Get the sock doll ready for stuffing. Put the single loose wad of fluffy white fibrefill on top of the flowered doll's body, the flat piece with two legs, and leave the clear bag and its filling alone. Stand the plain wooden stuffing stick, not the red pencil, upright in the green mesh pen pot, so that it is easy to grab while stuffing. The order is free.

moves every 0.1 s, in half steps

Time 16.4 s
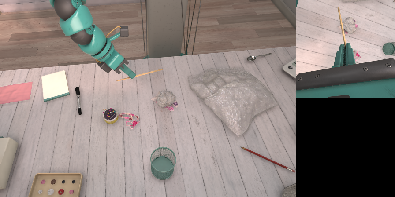C554 R482629367552585505555472421003e452552416

R520464432469478511500
R520466434467480513500
R518466433467482513500
R516468433466484515500
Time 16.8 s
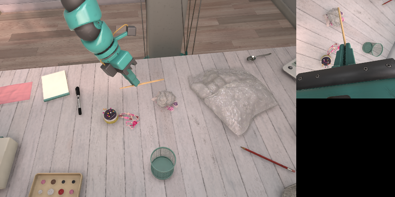C554 R486622352544589492568461438003e459548411

R516470435466488517500e529484491
R518470437466490519500e532488497
R516470437466492521500e534492499
R516472439466492523500
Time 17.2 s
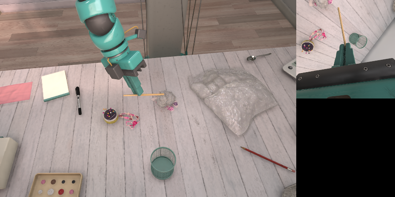C554 R489616338533591474579458454003e466545410

R516474441466494523500
R513478443468496523500
R515480445470498525500
R515480445468500525500
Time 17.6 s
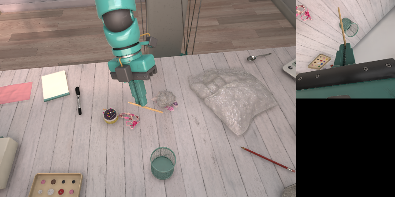C554 R492612326518587455587464466003e474544409

R517478447467502527500
R515480449469504527500
R517484449471504527500
R517490451473506528500
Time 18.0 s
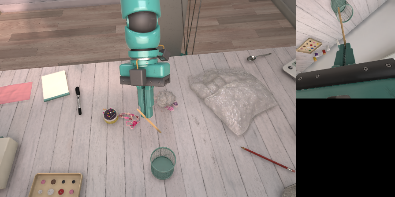C554 R495608314501578437592475471003e485546409

R518492454475508528500
R520496458480508522500
R522496460487506515500
R517498469491504509500
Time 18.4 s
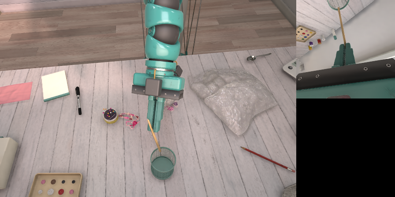C554 R500608304489569428594484470003e497548405

R511496485
hold
R499498506
R499498506
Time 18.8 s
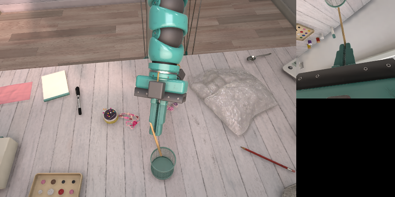C554 R500608303487568428594485469003e500546402

hold
R502504504e501498494
R502516504e501510494
R502530504e500526496
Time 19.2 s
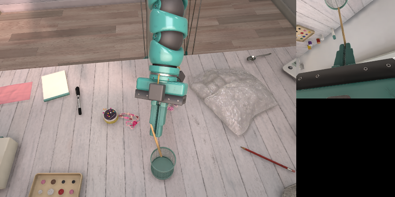C554 R500611303487568428594485469003e500547402

R502540504e502536496
R502548502e507534491
R502548502e507536493
R500540504e502540496
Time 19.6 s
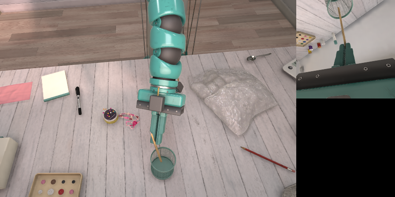C554 R500622303487568428594484469003e501556401

R499536506e500538498
R500532504e500534498
R502536504e502536496
R502536504e500538498
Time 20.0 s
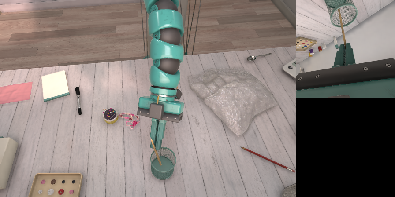C554 R500630303487568428594485469003e501564401

R500538504e500540498
R500538504e500538498
R502534504e498538498
R502524504e494538501
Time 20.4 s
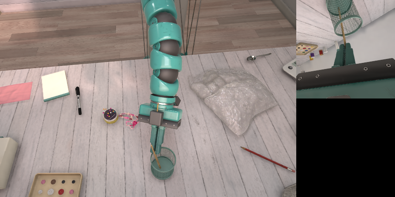C554 R500638303487568428594485469003e501573402

R502510504
hold
hold
hold
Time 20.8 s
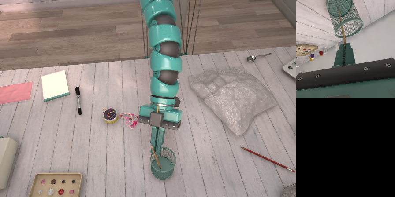C554 R500639303487568428594485469003e500576402

hold
R502498504500500500540
R502498504500500500540
R502498504500500500540
R502498504500500500540
R502498504500500500540
R502496504500500500521
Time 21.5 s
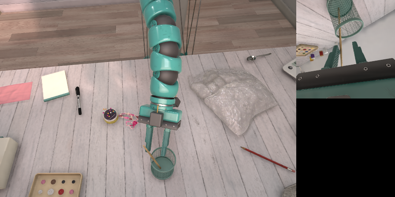C554 R500639303487568428594484469043e500576402

R500496504500500500540
R503488514500500502540
R506476527500500502540
R508464539500500500540
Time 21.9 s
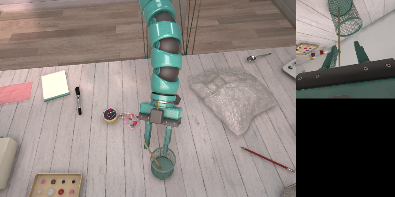C554 R501637306487568428594485469043e499580406

R510446545498500500540
R511438551500500500540
R509434551500500500540
R508434547500500502531
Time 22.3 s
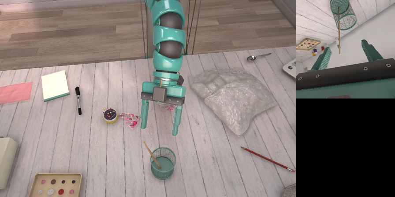C554 R503625315488568427594484469083e504583418

R506438539500500502500
R507452531
R504470518
hold
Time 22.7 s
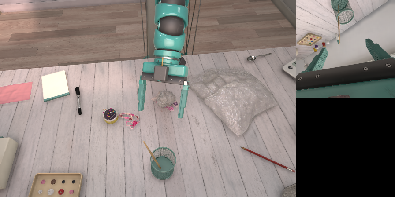C554 R503615321488567427594484469100e510581423

R502498502
hold
hold
hold
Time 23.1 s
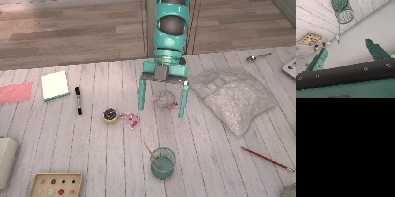C554 R503615321487568427594485469100e510581423

hold
hold
hold
hold
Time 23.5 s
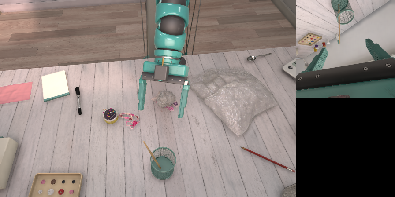C554 R503615321487568427594485469100e511581423

hold
hold
hold
hold
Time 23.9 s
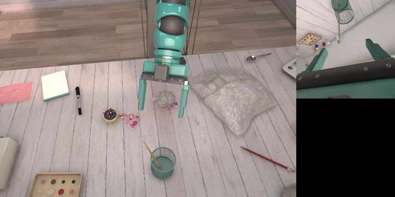C554 R503615321487568427594485469100e511581423

done
